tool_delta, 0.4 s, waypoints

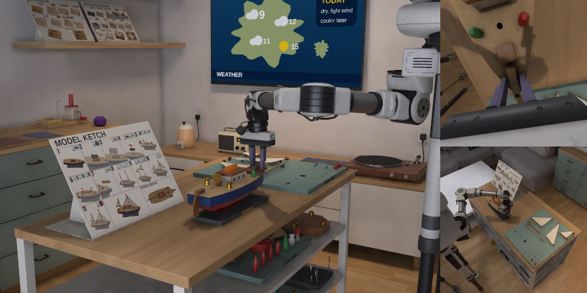R 129 406 1739, 1 100 0, -85 1 53, 26. Base. Camera 521, 0 19 98, 100 0 0

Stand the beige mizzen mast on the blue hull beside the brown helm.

R465519470499513500492 B500500500
